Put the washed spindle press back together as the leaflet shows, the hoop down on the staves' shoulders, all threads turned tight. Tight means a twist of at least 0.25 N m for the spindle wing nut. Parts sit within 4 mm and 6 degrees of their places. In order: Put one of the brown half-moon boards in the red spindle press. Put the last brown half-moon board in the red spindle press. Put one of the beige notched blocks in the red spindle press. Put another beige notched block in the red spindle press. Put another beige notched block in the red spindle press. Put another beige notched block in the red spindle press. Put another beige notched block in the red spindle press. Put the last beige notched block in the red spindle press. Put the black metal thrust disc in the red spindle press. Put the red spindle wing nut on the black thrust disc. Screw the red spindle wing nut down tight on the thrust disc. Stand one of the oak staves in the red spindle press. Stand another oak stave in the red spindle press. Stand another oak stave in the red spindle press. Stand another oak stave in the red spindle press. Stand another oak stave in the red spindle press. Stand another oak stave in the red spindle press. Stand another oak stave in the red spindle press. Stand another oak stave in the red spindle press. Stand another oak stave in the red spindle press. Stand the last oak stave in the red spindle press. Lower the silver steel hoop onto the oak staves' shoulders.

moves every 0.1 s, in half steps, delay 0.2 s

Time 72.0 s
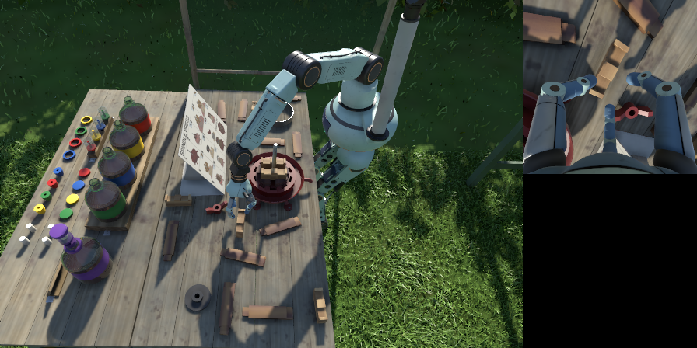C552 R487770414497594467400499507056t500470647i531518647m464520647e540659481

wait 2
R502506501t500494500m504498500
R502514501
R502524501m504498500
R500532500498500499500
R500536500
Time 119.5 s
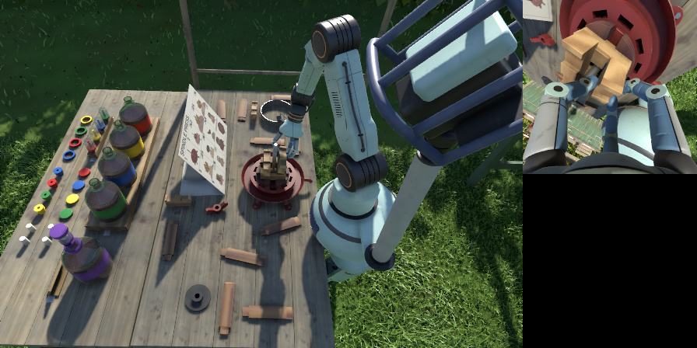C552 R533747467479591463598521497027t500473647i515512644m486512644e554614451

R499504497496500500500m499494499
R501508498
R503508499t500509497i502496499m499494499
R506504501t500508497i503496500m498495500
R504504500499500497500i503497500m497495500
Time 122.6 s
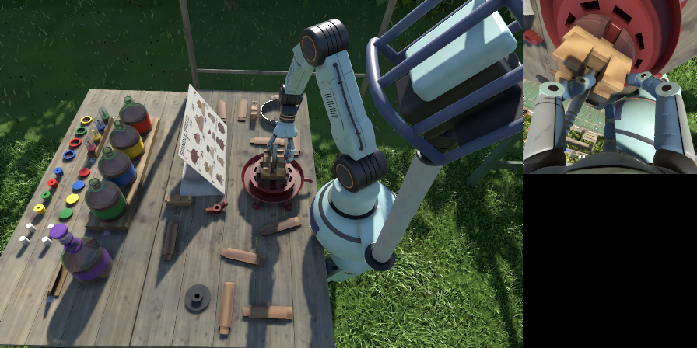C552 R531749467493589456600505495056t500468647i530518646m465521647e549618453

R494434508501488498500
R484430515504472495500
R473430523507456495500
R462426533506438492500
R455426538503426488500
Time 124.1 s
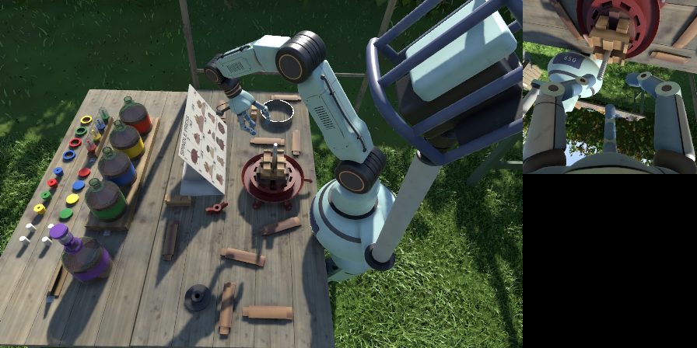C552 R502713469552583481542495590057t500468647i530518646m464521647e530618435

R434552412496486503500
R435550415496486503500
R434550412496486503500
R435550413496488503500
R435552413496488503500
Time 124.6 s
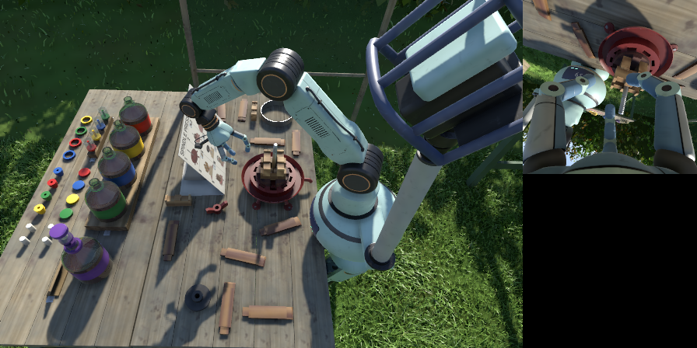C552 R484727445553584486529498596057t500468647i530518646m464521647e517626426

R435552415496486503500
R434550412496486503500
R435550413496488503500
R435552415497488501500
R433552414497486501500
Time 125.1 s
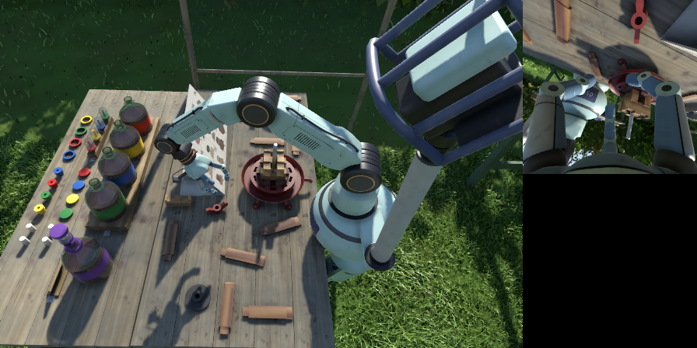C552 R466741421554584491516501599057t500468647i530518646m464521647e504640415

R433550414496486503500
R435550419496486503500
R438548445499488506500
R441542480501490512500
R447532523504494520500
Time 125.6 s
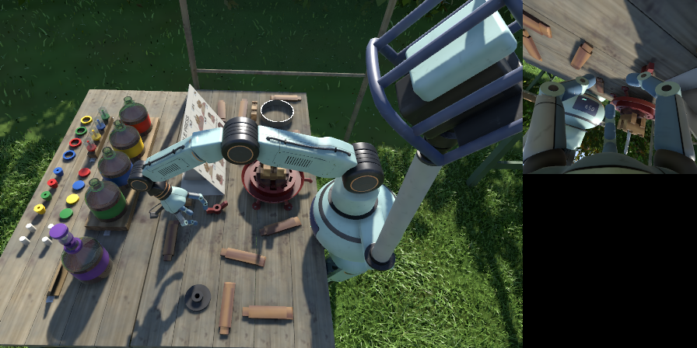C552 R448755397554584496503503600056t500468647i530518646m464521647e492664401

R449528560507496528500
R452522586509496531500
R454520600512496535500
R454518604511498537500
R457518603512498535500
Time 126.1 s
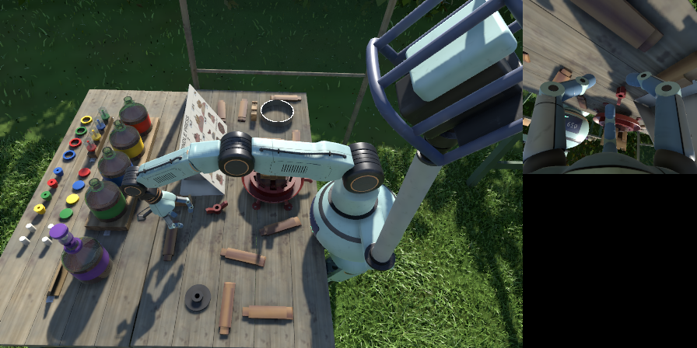C552 R433764405537593503496498600056t500468647i530518646m464521647e490674403

R462516593511498532500
R466514579509498527500
R474510558508498520500
R483506539505498513500
R494502517
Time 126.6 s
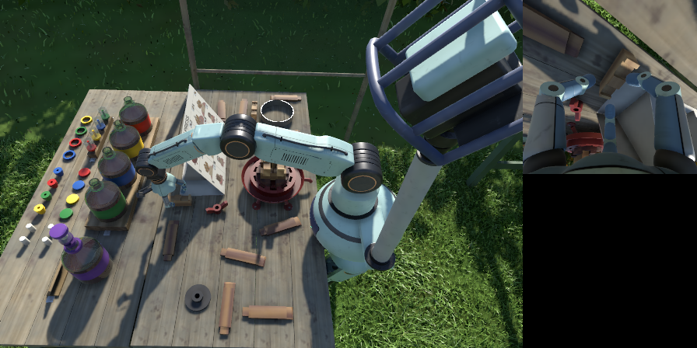C552 R421769431509599513496487599056t500468647i530518646m464521647e492667413

R499500506501500503500
hold
hold
hold
R500506500t500496500i501500500m504497500
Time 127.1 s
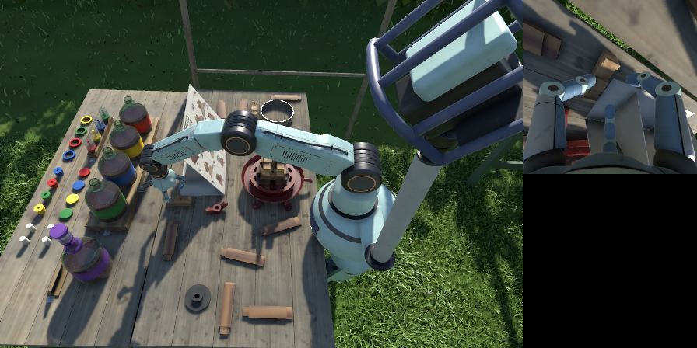C552 R418770436502599515496485599056t500468647i530518646m464521647e492667415

R499514502
R499526502
R499532502
R499538502
R499534502502500501500
R500526500
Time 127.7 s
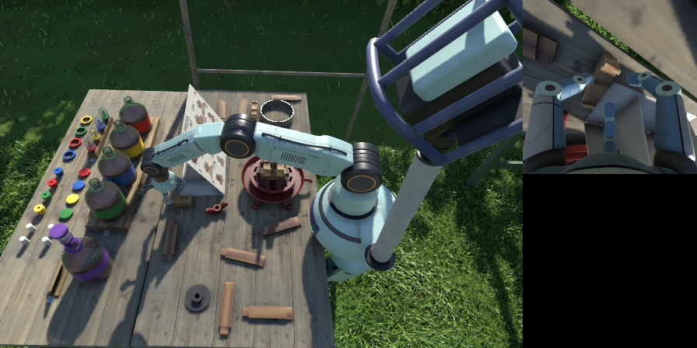C552 R418775436503599515496485599056t500464647i531518646m468518647e492671415

R501518498
R500510500
R500504500
hold
hold
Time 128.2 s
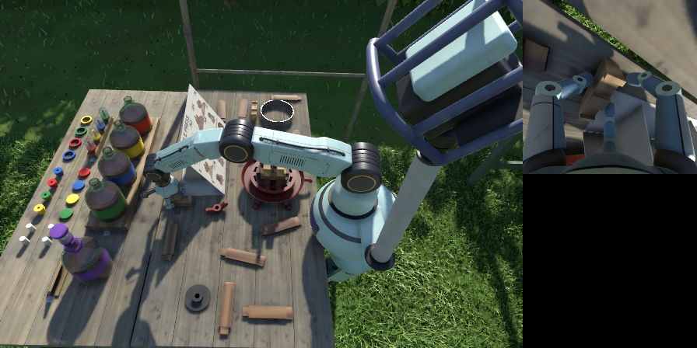C552 R418781436502599516497484599056t500464647i531518646m468518647e491675415

hold
Rt500512500i490494500m511494500
Rt500504499i496498499m505498499
Rt500503500i497499500m503498500
Ri496498500m505497500
Rt500499500i497498500m504498500
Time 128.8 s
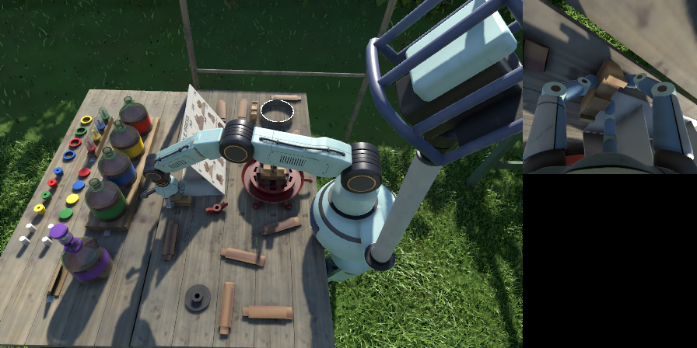C552 R418781436502599516497484599044t500470646i526515646m474515646e491675415

Ri496498500m504498500
Rt500504499i497498499m503498498
Rt500509498i492495497m509494496
Rt500514496i486492494m514491493
Ri487492494m513491494
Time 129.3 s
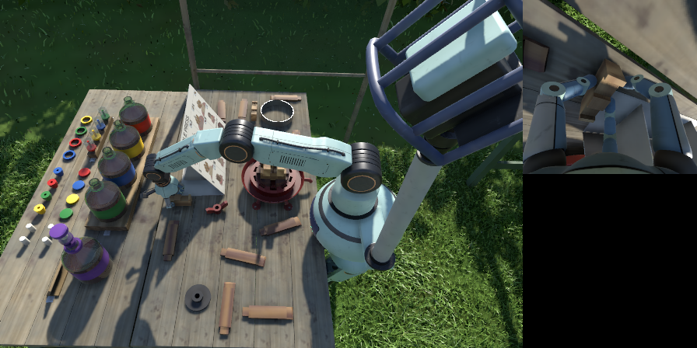C552 R418781436502599516497484599037t500470646i522513646m479513646e491675415

R500496500t500515495i491492495
R501488498t500516494i497492497m505492497
R503474493i499492498m503492498
R506458483503500499500t500514495i500492499m502491498
R511440468504500500500t500513495i501492499m501491498
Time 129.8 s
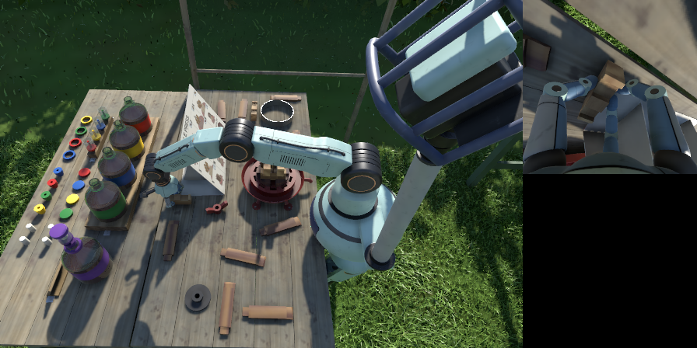C552 R418779436502599516497484599024t500472646i512511643m488511643e491674415

R516428452507500499500t500512496i496494498m505493497
R522418442509500500500i496495498m504494497
R525416434509500500500t500512496i497495498m503494498
R524416432510500498500t500511496i499495498m502495498
R524418432510500498500t500510497i500495499m501495499
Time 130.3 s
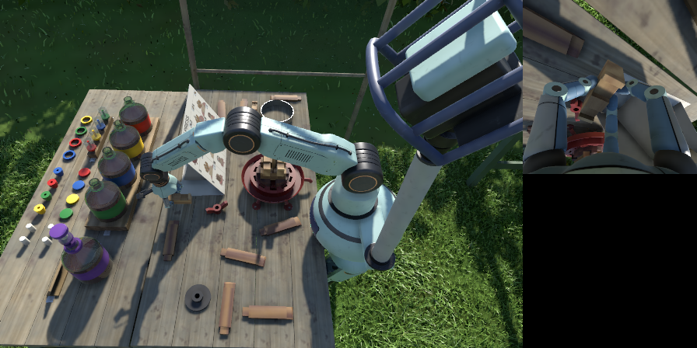C552 R423761425502598522497478598024t500472647i512511643m489511643e495657408

R524416432510500498500i501496500m500495499
R527414431510500498500
R526418433509502500500t500509497
R523418434509500500500m499496499
R528424442508500497500t500508498i502496500m499496500
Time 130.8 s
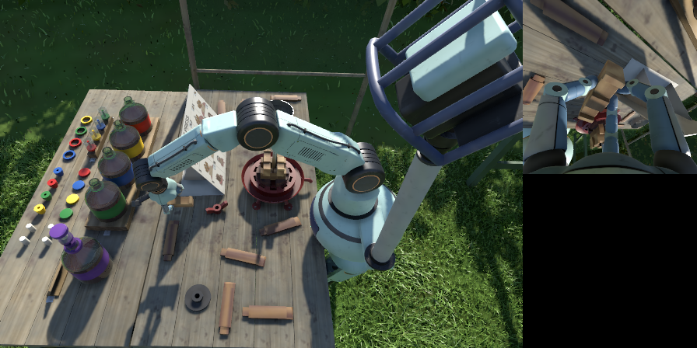C552 R430738406502595531496469595025t500472647i513511643m488511644e504639396

R533434460505500498500m498496500
R540448491503502499500t500507497i502497500
R550468526i503498501m498497500
R554486557497502496500t500506498i504498501m498498500
R561496581495502497500t500507498i501497500m500497500
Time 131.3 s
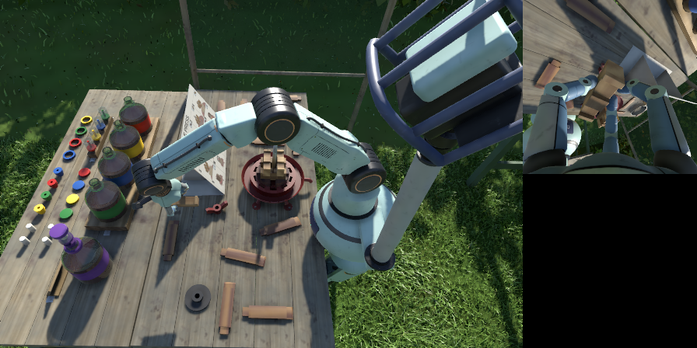C552 R439720396502593536497464593026t500471647i513512644m487511644e514627390

R565502591495502497500t500509497i497495498m503495498
R566504594495504497500i496495497m504494497
R564504593492504498500m503495498
R566504594492502498500i498496498
R566504594495502497500
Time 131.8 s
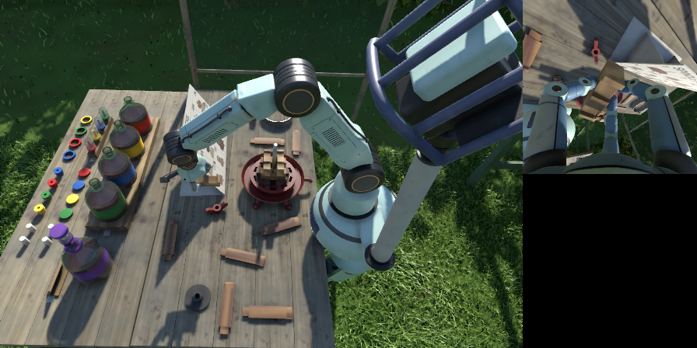C552 R456720419504595531499469595026t500472647i514511643m487511644e525615401

R566504594495502497500
R566504594495502497500
R566504594495502497500
R564504593494502499500
R566504594494504499500
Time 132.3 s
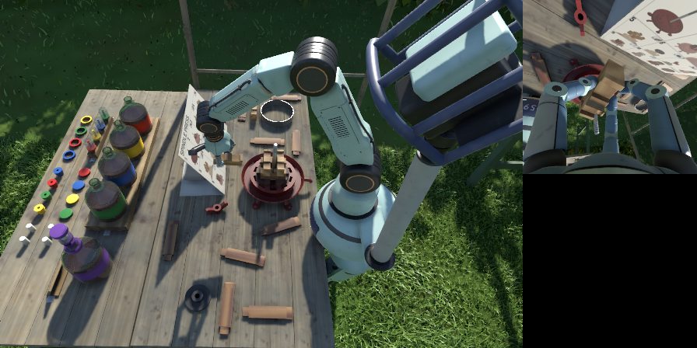C552 R475722445506597525500475597026t500472647i513512643m487511644e536608411

R566506590495504497500
R565506585495502497500
R571510574489502499500
R580516554482502500500
R584524529479502501500
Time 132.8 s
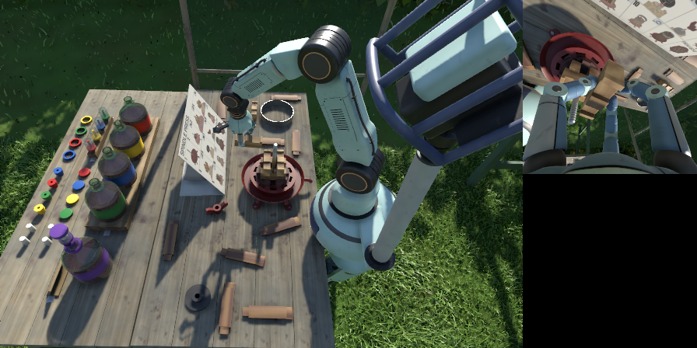C552 R493724470507598518502482598026t500472647i514511643m487511644e543606421

R579530507478500500500
R566536492479500498500i498496499m503496498
R551538487483500498500
R533532487489500499500
R515522492t500509497i499496499m502495498
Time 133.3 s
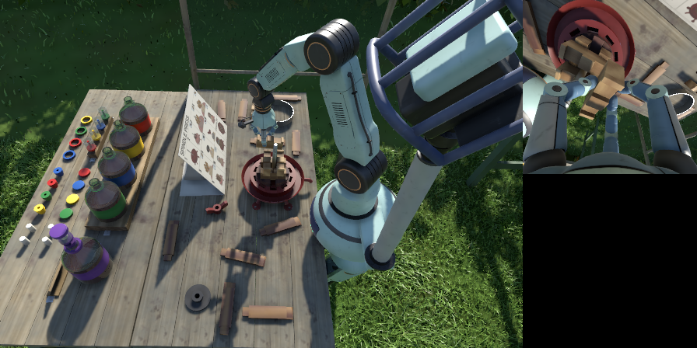C552 R513732474507600498503502600026t500472647i514512643m487512644e548606429

R504514495
hold
hold
hold
hold
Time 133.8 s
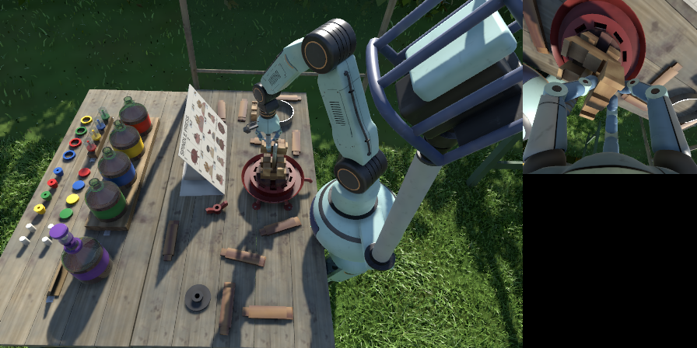C552 R516737472507600495503505600026t500472647i514512643m488512644e547607432

hold
R500504496489500490500
R501508494481498484500
R499508497484498488500
R500506500492500494500
R503506499
R500508500
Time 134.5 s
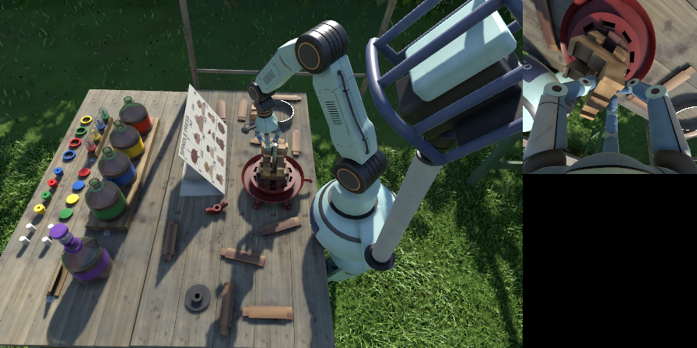C552 R517738471514598486502513599026t500472647i514512643m488512644e543611436

R500508504
R499504506
R501504503504500500500
R500506496512500499500
R500506491521500499500
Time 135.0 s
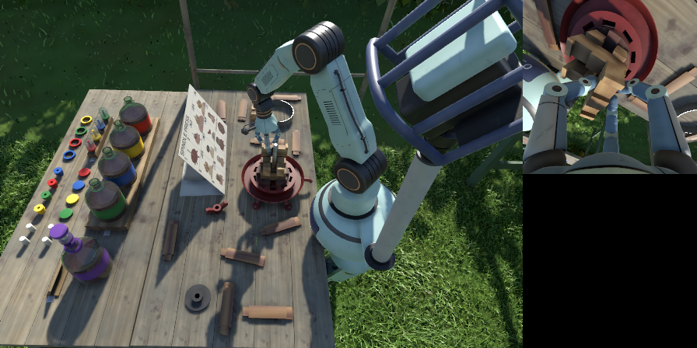C552 R517740472516598484503515599026t500472647i514512643m488512644e542612438

R499504488524500501500
R500502491515500501500
hold
Ri498496499m501495499
hold
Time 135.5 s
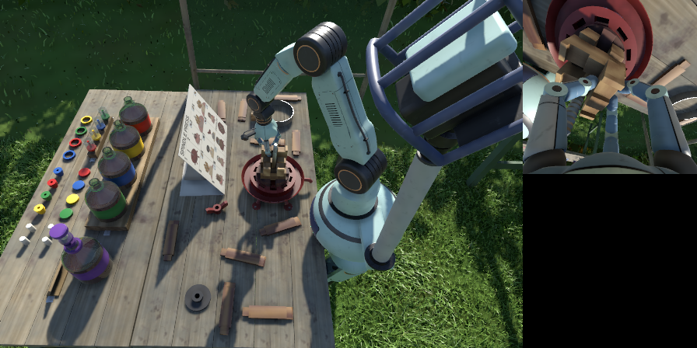C552 R517741470516599499503500600026t500472647i514512643m488512644e542610432

Rt500495500i504502499m496502499
Rt500493500
Rt500493499
Rt500497500i504502499m496502499
Rt500501500i504502500m496502500
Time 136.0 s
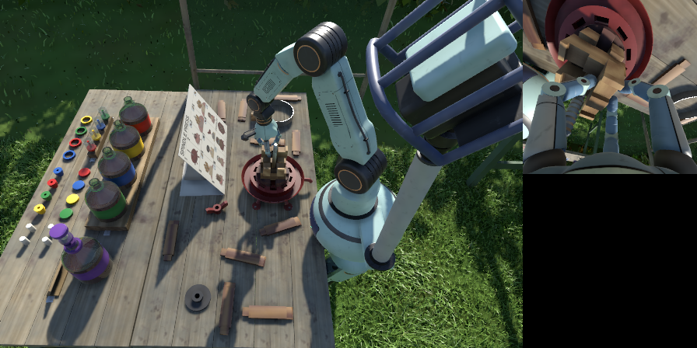C552 R517741470516599499503500600032t500468647i516513643m485513643e542610432

Rt500503500i508503502m492502502
Ri509503503m491502503
Ri509503502m491502502
Ri509503502m491503502
Ri508503502m492504502
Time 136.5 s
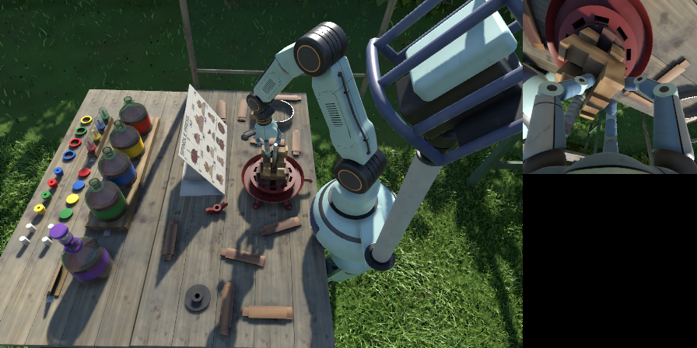C552 R517741470516599499503500600044t500467646i524516644m477516644e542610432

Rm492504501
Ri504502501
Rm497501500
hold
R500492500
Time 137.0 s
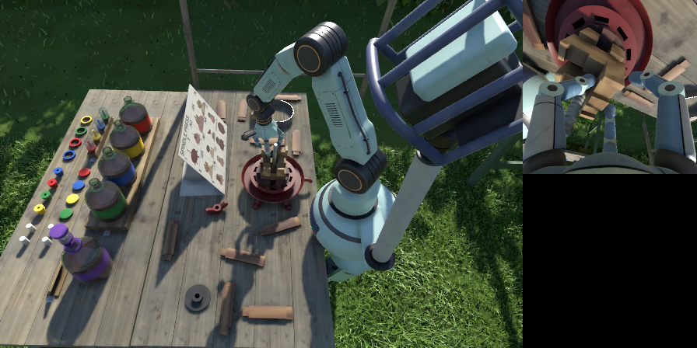C552 R517741470516599499503500600059t500468646i535520646m465520646e542610432

R498482499
R498470499502500501500
R500458500
R500450504502502501500
R498452513502506501500
